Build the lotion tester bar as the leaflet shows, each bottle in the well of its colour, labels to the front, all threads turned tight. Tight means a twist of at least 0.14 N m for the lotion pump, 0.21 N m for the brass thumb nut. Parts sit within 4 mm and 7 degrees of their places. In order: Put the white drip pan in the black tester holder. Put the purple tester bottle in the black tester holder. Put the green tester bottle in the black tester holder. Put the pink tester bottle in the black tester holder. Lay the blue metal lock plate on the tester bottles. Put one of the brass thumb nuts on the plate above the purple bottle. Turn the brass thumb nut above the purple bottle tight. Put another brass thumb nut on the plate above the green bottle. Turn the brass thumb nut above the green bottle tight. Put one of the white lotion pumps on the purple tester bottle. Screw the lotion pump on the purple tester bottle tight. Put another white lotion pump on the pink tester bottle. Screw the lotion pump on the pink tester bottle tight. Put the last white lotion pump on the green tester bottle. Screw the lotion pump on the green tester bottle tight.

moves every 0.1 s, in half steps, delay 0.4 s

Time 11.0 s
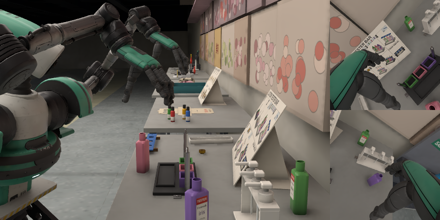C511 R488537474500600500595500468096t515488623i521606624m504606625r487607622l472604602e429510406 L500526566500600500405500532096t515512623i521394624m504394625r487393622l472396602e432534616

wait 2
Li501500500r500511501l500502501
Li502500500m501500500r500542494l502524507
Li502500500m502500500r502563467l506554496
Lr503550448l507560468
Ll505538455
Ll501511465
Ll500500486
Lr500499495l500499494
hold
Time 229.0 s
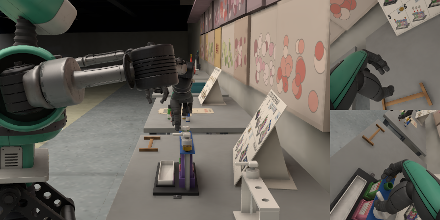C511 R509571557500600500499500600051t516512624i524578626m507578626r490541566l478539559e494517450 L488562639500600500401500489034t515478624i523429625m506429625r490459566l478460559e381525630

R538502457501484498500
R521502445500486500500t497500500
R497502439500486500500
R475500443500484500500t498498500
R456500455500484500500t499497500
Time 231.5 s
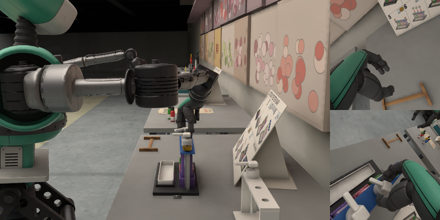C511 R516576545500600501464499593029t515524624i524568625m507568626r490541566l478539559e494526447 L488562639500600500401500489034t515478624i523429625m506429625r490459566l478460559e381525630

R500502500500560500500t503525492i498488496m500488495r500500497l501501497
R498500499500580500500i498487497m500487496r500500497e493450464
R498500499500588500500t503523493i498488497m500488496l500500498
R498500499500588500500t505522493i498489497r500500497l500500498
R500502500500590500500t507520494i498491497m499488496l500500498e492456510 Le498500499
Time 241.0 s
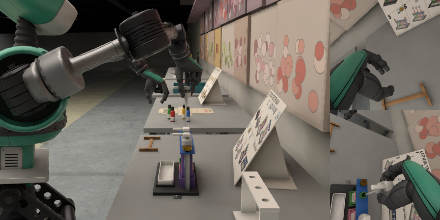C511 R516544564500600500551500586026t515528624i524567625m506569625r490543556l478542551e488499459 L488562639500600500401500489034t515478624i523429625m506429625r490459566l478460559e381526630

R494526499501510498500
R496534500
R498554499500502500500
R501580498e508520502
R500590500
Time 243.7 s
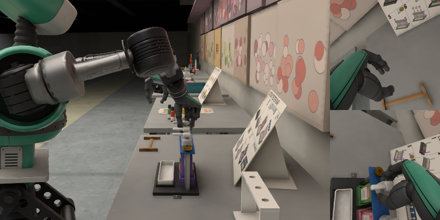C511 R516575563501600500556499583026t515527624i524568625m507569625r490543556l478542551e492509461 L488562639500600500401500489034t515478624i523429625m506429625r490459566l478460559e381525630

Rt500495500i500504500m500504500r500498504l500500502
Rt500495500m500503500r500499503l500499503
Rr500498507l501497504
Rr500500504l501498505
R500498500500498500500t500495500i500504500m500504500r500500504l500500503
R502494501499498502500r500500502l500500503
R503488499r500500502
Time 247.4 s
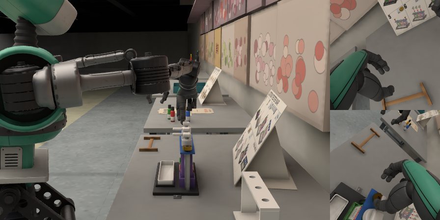C511 R515571579500600500496500600050t517513624i524578625m507578625r490540566l479539559e490523478 L488562639500600500401500489034t515478624i523429625m506429625r490459566l478460559e381526630

R475500443500486500500
R455502457500484500500t499497500
R441500474499484502500t500497500e508496461
R436500496499484502500t501497500e503492483
R439500519499484502500t502497500
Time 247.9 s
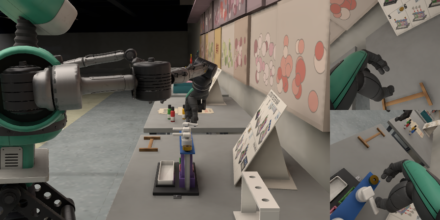C511 R523571569501600501481499598045t515518624i524578625m507578625r490540566l479539559e492526472 L488562639500600500401500489034t515478624i523429625m506429625r490459566l478460559e381526630

R463500518500486500500
R498500499
R535500483t502501500
R553502483t501502500
R546504491t500502500
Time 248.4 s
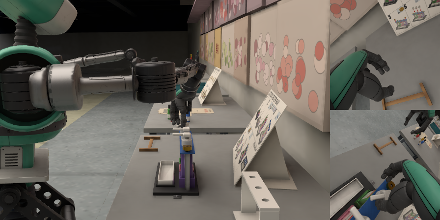C511 R510571565501600501468500595050t513514624i524578625m507578625r490540566l479539559e494526464 L488562639500600500401500489034t515478624i523429625m506429625r490459566l478460559e381525630

hold
hold
hold
hold
R503512499t500503500i500498500m500497500
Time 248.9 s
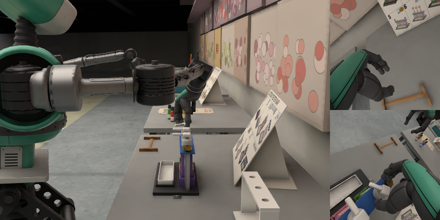C511 R516572563500600501465499594049t515514624i524578625m507578625r490540566l479539559e493527466 L488562639500600500401500489034t515478624i523429625m506429625r490459566l478460559e381525630

R503524499t500508500i500492500m500491500
R500526500t500512500i500489500m500488500
R500516500t500511500i500490500m500493500
R500508500t500503500i499496500m500495500
R498502499500504500500t500503499m499496499
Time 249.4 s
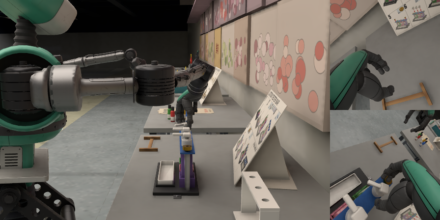C511 R517573563501600501465500594047t515515624i524577625m507578625r490540566l479539559e493528466 L488562639500600500401500489034t515478624i523429625m506429625r490459566l478460559e381525630

R498502499500516500500t501515496i499493498m499491497r500500498l500500498
R501500498500532500500t503526491i499488496m499487494r500500497e506480473
R501500498500558500500t503526491r500500497l501500497
R498500499500580500500t503525492i498488497m500486495r500500497
R498500499500590500500t503524492i498489497r500500497l501501498
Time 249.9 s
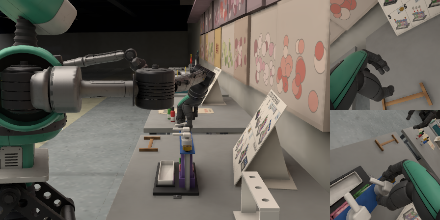C511 R517577563501600501465500594029t515524624i524567625m506568626r490540566l479539559e493530466 L488562639500600500401500489034t515478624i523429625m506429625r490459566l478460559e381525630

R498500499500590500500t505522493i498490497m500487496r500500497l500500498e492428493
R500500500500592500500t507520494i498492498m499488496r500500497l500500498e490444513
R500500500499596502500t508518495i498493498m499489496l500500498
R502500501502590501500t509515496i498495499m499490497r500501497l500501498
R503500499501558498500t512514497m499490497l500501498
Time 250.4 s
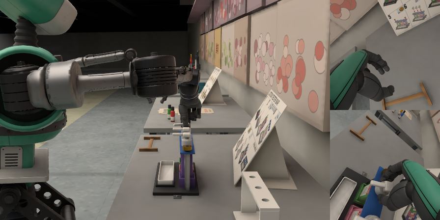C511 R517577563501600500517500599024t512527624i524565625m507567625r490540561l479539556e494521458 L488562639500600500401500489034t515478624i523429625m506429625r490459566l478460559e381525630

Rt515513497i498496499m499489496
Rt513513497i498493498m500492497r499501499l500501499
hold
Rt512514497i498492498r499502499l500501499
hold
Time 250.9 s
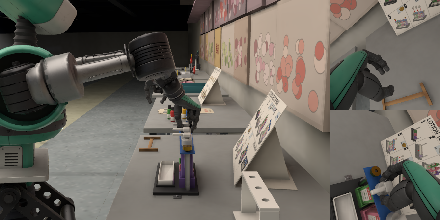C511 R517577564501600501577499564024t509527623i524566625m506566625r490541557l479540552e492511464 L488562639500600500401500489034t515478624i523429625m506429625r490459566l478460559e381525630

R497500501t509516496m499492497
R496500503
hold
R497500501
hold
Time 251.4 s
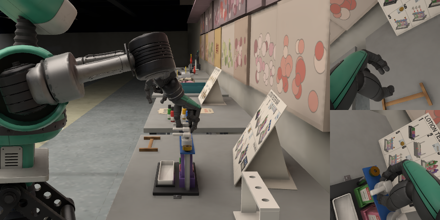C511 R517577564501600500578499563025t514526624i524566625m507566625r490543556l478542551e492511464 L488562639500600500401500489034t515478624i523429625m506429625r490459566l478460559e381525630

hold
R498500499499524502500
R497500501499544502500
R499498502500538500500
hold
Rt505515496m500490497
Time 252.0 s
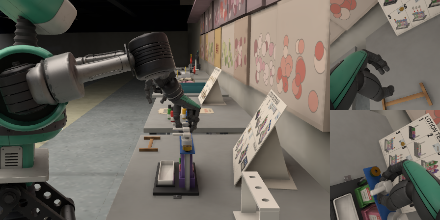C511 R516577564501600500578499563025t515526624i524566625m506566625r490543556l478542551e492511464 L488562639500600500401500489034t515478624i523429625m506429625r490459566l478460559e381525630

R498498499500502500500
R498500499
hold
Rt502508498i499497499m500495498
Rt501500500i500500501m500499500
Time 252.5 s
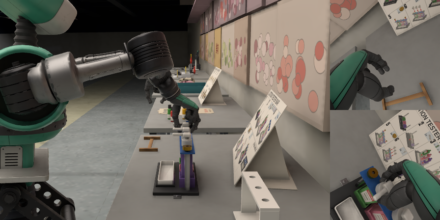C511 R516577564500600501589499546025t517527624i524565625m506567625r490543556l478542551e491511468 L488562639500600500401500489034t515478624i523429625m506429625r490459566l478460559e381525630

Rt500499500i500501500m500501500
Rt501498500i500502500m500501500
Rt501498500m500502500
Rt501498500i500503500m500503500
Rt500496500i500506500m500504500r500499504l500499503
Rt499496500
R500498500t499498500r500498507l501498506
hold
Rr500501503l500500503
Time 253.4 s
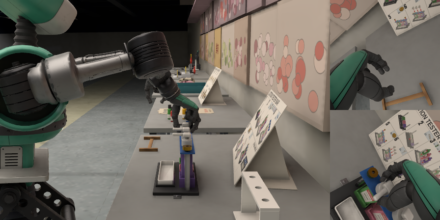C511 R516577564500600501589499545030t516524624i524568625m506570626r490543556l478542551e490511469 L488562639500600500401500489034t515478624i523429625m506429625r490459566l478460559e381525630

Ri499500500r500500502l500500502
Rr500500502
Rr500499502
Rl501500501
hold
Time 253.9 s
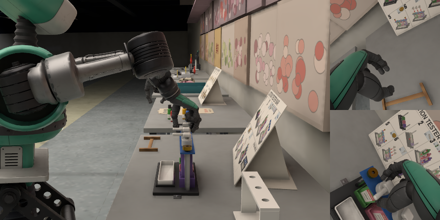C511 R516577564500600500589500545038t516520624i524573625m506574626r490541563l478540557e490511469 L488562639500600500401500489034t515478624i523429625m506429625r490459566l478460559e381525630

hold
R501500498
hold
R501500498
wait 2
R500466500t499494500i500506500m500506499
R499432497t499489500i500511500m500511499
R491406483m500509500
R477402467t500494500e492452461
R462402445499500502500e489444441
R450414429
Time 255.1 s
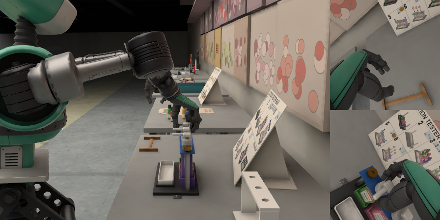C511 R516575564500600500589500545041t515519624i523575625m506575626r490540566l479539559e490510468 L488562639500600500401500489034t515478624i523429625m506429625r490459566l478460559e381525630

R453446433
R464480450
R482498474
hold
R500502500
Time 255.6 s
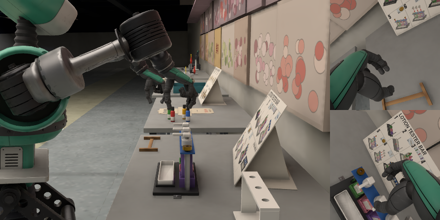C511 R509552554500600501589500545060t515510624i523584625m506584625r490540566l479539559e488498457 L488562639500600500401500489034t515478624i523429625m506429625r490459566l478460559e381525630

hold
hold
hold
hold
hold
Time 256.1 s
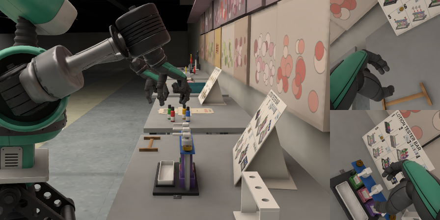C511 R505549547500600500589500545060t515510624i523584625m506584625r490540566l479539559e488497450 L488562639500600500401500489034t515478624i523429625m506429625r490459566l478460559e381525630

hold
hold
hold
hold
hold
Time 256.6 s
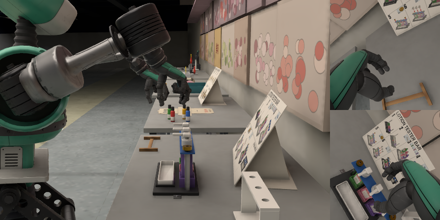C511 R505549547500600500589500545060t515510624i523584625m506584625r490540566l479539559e488497450 L488562639500600500401500489034t515478624i523429625m506429625r490459566l478460559e381525630

hold
hold
hold
hold
